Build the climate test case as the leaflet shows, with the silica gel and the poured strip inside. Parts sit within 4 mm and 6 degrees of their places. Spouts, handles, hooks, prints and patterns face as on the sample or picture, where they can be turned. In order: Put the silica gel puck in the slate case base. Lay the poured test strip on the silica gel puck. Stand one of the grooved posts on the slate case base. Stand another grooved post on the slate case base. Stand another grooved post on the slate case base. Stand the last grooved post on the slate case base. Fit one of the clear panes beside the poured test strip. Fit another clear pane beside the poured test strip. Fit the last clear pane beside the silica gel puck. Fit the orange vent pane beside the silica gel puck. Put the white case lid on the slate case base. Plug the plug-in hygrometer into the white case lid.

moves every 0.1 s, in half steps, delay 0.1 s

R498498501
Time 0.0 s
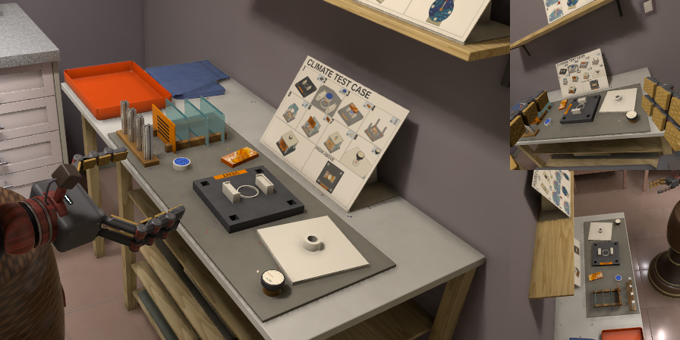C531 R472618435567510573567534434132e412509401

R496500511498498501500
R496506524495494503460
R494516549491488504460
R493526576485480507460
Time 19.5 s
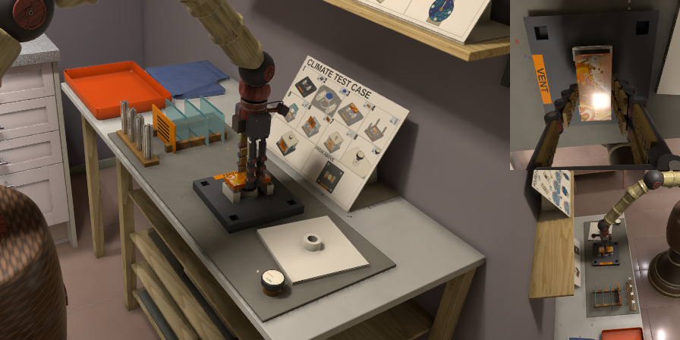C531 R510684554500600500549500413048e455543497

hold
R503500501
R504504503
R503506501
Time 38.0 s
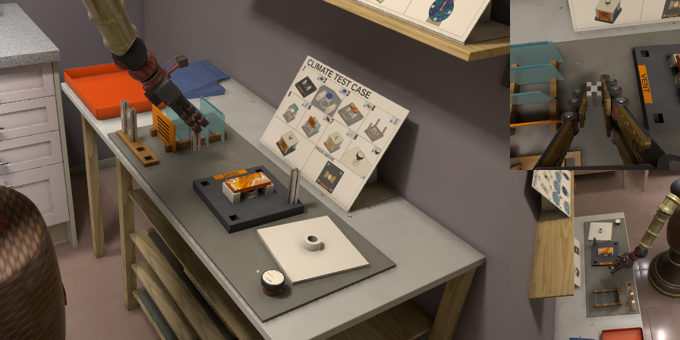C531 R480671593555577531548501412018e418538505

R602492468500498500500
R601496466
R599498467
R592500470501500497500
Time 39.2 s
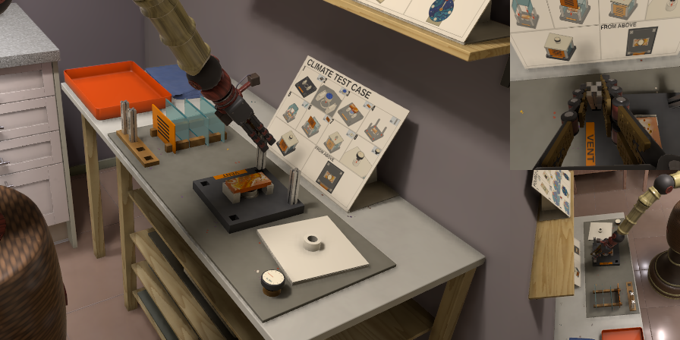C531 R519675582555577532550501413018e438544500

R498502496
R498506496500498500500
R498508496
R498508496
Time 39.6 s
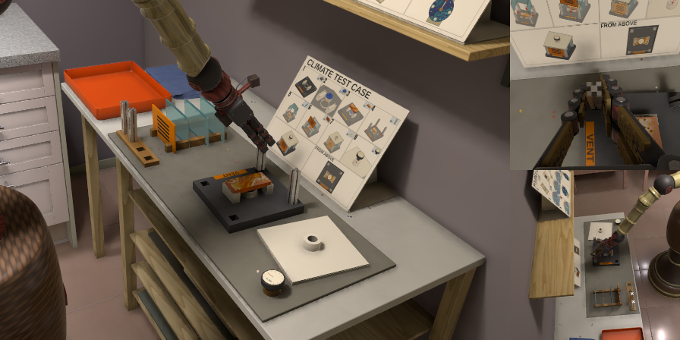C531 R519676582555577533551501414018e438545500

R497508495
R498506496
R498502496
hold
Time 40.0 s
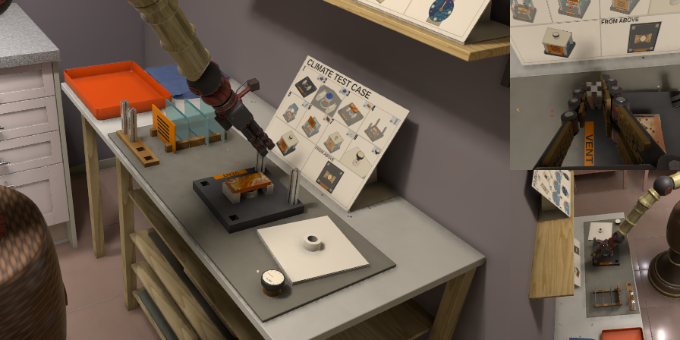C531 R519678582555577533551501414018e439547500

hold
hold
R498504496
R498512496
R498514496
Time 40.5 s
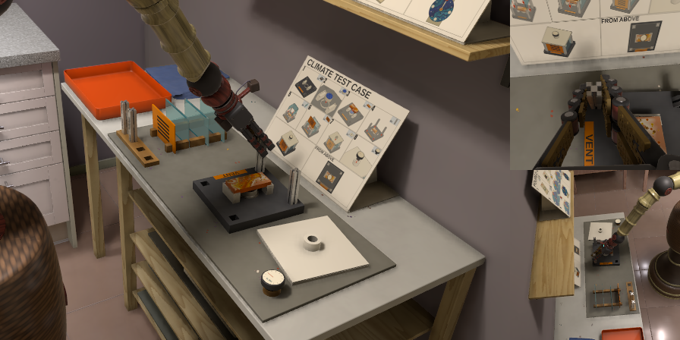C531 R519680582555577533550501414018e439549500

R498508496500500500521
R498504496
hold
hold
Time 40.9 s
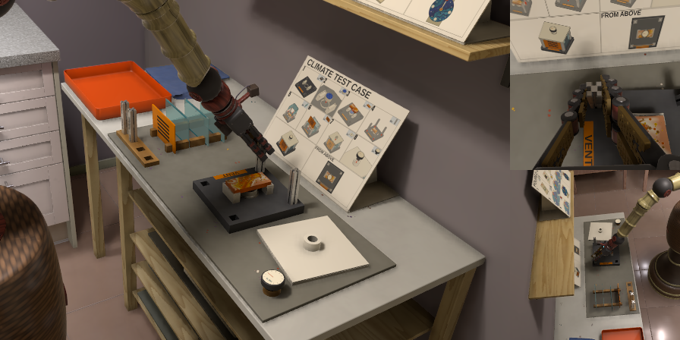C531 R519682582555577532550501414019e439550501

hold
hold
hold
hold
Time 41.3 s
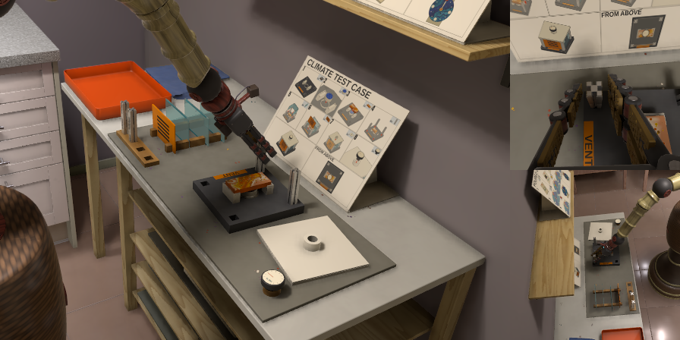C531 R519682582555577532550501414039e439550501

hold
R498496496
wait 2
R498480496
R496460497
R495432498
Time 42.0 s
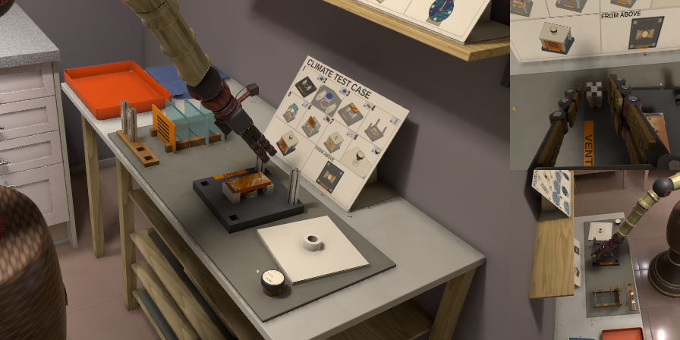C531 R519679582555577533550501414039e438547500

R488414499
R479402503
R468400508
R454410515500500500500
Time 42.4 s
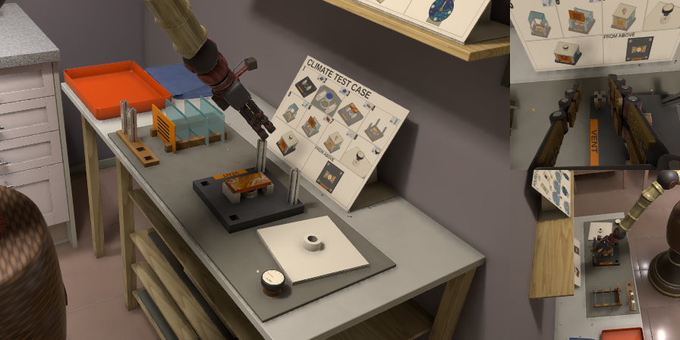C531 R515660583555577533551501414039e434532497

R440426519500498500500
R425450524
R412472530
R405492533
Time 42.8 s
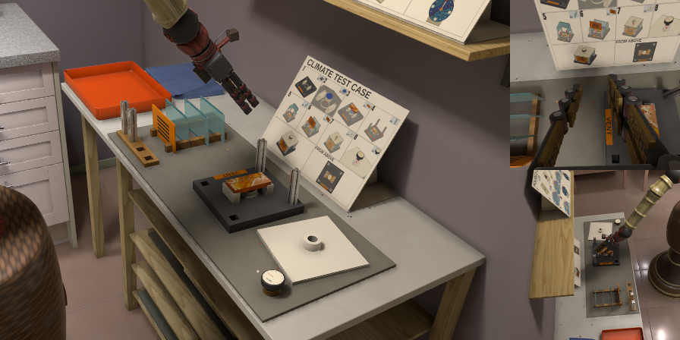C531 R500648589554577533551501414039e424523497

R400508536
R398516536500498500500
R398518536
R400518536
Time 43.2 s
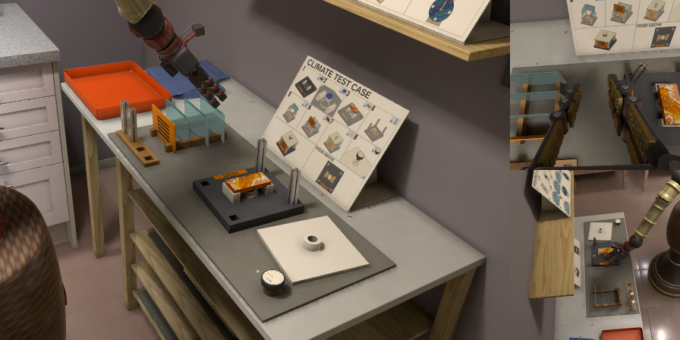C531 R478652597555577533552500414039e414525502

R400518536
R399520534500498500500
R399522534
R400522536
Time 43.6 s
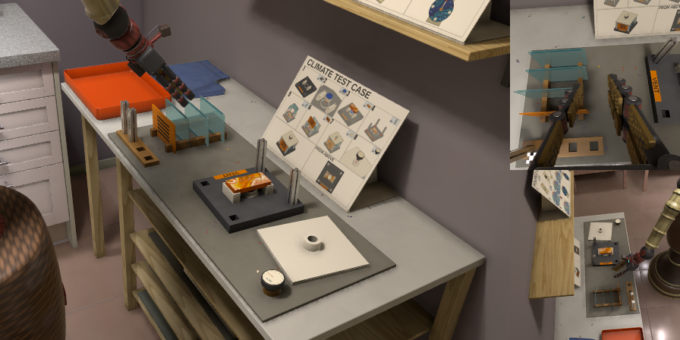C531 R457657605555577533552500415039e404529508

R401522535503498501500
R405522533
R409522531
R421520526500498500500
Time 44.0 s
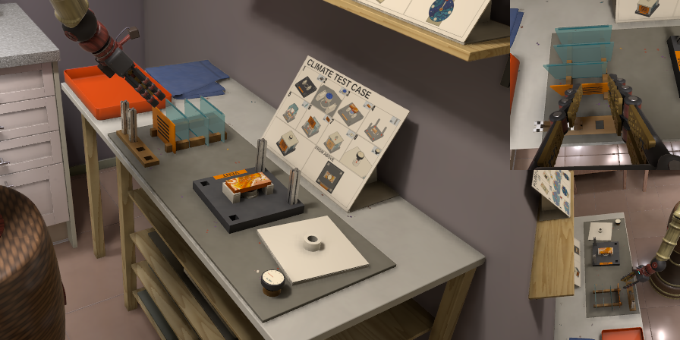C531 R437662613555576534553500415039e394534514

R439518520
R459514512
R476512505
R489504501
